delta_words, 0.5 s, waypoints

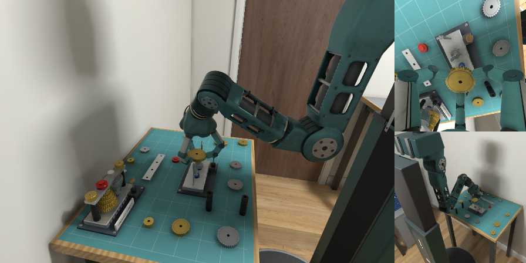R 8 364 537, -1 100 8, 44 8 -90, 49, tips 0 -32 141, 28 16 139, -29 16 138. Base. Camera 461, 1 47 88, 100 -3 0

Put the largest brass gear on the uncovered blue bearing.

R down 36 tipaway 0 close 15t500514493i484491492m515491493 B500500500
